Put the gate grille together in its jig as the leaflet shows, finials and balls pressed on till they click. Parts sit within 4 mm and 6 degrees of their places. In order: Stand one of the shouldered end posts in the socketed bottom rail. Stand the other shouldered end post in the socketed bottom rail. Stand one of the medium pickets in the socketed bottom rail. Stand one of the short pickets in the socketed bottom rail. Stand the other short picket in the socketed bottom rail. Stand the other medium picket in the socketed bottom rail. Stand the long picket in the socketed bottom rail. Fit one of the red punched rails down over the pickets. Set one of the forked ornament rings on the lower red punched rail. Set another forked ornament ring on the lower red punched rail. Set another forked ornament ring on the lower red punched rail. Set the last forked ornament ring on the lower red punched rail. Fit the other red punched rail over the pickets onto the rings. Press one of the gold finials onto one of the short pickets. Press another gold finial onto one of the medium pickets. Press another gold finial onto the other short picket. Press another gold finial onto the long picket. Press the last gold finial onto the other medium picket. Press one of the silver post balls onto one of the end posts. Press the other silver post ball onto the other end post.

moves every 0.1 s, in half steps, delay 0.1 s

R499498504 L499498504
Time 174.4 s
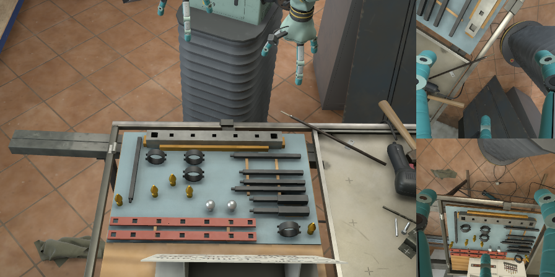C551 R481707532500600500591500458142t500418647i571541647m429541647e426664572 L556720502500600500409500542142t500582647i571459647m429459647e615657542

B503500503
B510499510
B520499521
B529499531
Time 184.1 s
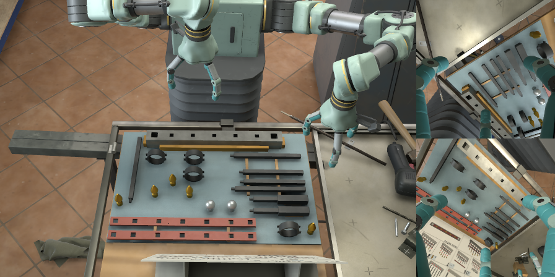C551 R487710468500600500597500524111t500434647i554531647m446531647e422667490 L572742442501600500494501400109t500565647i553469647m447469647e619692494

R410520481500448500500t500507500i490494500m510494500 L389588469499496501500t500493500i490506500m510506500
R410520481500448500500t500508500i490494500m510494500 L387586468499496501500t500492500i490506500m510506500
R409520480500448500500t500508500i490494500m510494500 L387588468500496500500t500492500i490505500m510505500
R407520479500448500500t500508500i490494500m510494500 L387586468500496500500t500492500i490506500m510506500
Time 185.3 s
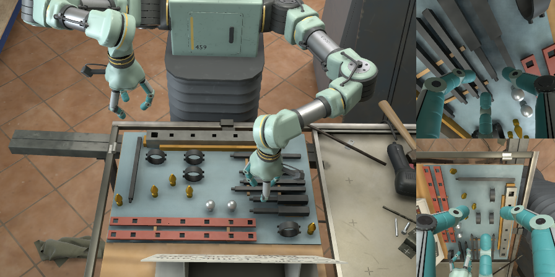C551 R444721458500600500545500589046t500468647i526515647m474515647e392675504 L535772431500600500499500400038t500531647i522488647m478488647e593709472

R412520480500450500500t500501500 Lt500497499i493504498m507504498
R412520480499450501500t500501501m496502501 L501498501t500490496i483510493m517510493
R412520480499448501500 Lt500497499i497502499m503501499
R412518480499448501500 Lt500488496i491505495m509505495
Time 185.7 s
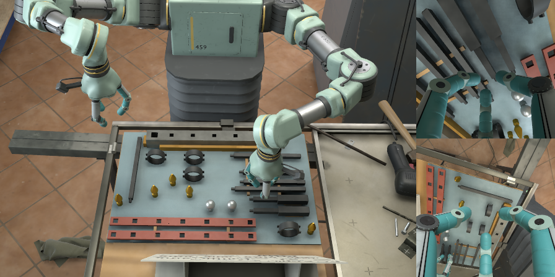C551 R430724454500600500518500598046t500469647i526516647m474515647e386678508 L535772431500600500499500400013t500521644i510494643m490494643e593709472

R415518480500450500500i501500500 Lt500501503i509495504m491495504
R425516484500456500500 Lt500502502
R439512486499464501500
R462508491499476501500
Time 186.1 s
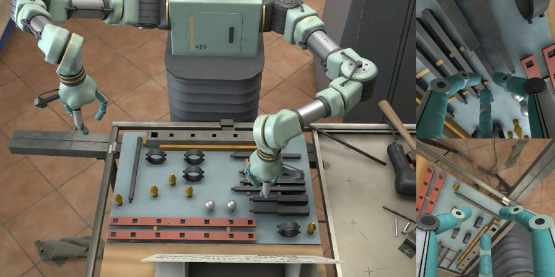C551 R417727451501600501493499600046t500469647i527516647m474515647e382680511 L535772431500600500499500400025t500521646i517490646m482490646e593709472

R481502496
hold
hold
hold
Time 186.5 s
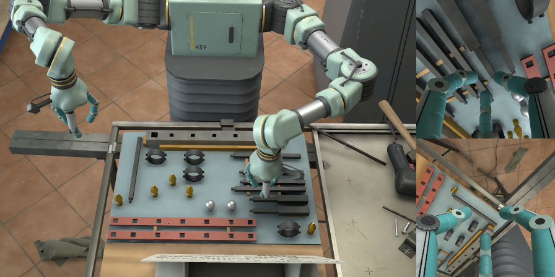C551 R414728450500600500487500599046t500469647i527516647m474515647e381681512 L535772431500600500499500400027t500522647i519489647m481489647e593709472

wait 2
R503496506 L503498503
R506494505 L506498503
hold
R504494504
hold
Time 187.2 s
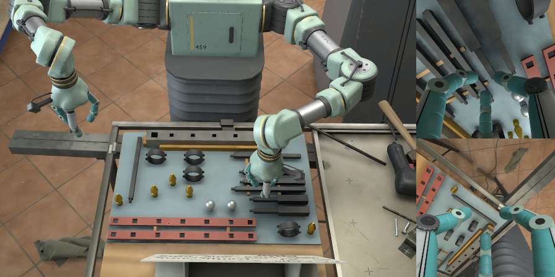C551 R414728450500600500487500599046t500469647i527516647m474515647e381680512 L535772431500600500499500400027t500522647i519489647m481489647e593709472

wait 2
L501508501
L500520503
L499536501
L499544501
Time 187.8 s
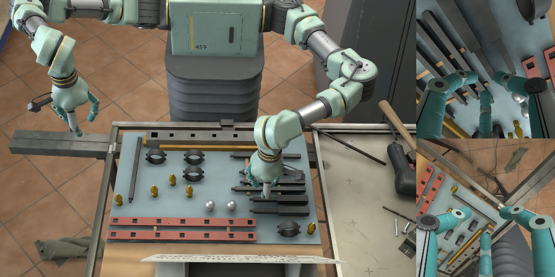C551 R414728450500600500487500599046t500469647i527516647m474515647e381680512 L535774431500600500499500400027t500522647i519489647m481489647e593711472

L499546501
L500542503
L500534503
L500524503t500496500i496502500m504502500
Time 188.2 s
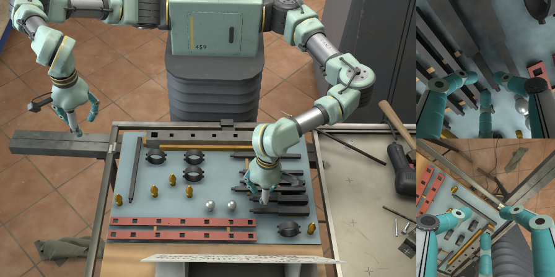C551 R414728450500600500487500599046t500469647i527516647m474515647e381680512 L535781431500600500499500400027t500522647i519489647m481489647e593715471

L500516503t500495500i495503500m505503500
Lt500495500
Lt500495500i495503500m505503500
L503500503t500500499i495503500m505503500
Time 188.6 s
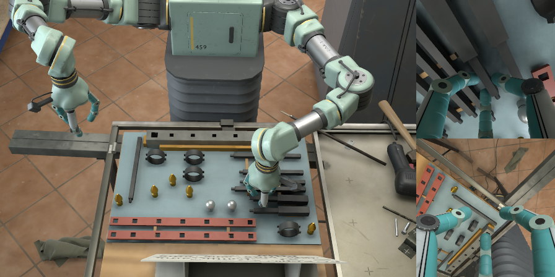C551 R414728450500600500487500599046t500469647i527516647m474515647e381680512 L535784431500600500499500400018t500518647i515492647m485491647e592716471

Li499501500m505503500
Lt500501499m506504499
Lm506504499
Lm506504499
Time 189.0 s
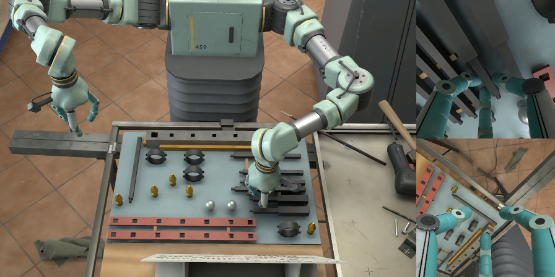C551 R414728450500600500487500599046t500469647i527516647m474515647e381680512 L535784431500600500498500400014t500519646i513493647m490493648e592717471

Lm506504499
Lt500495498i492504496m507506495
Lt500484492i480512487m518512485
Lt500474485i470517476m527518474
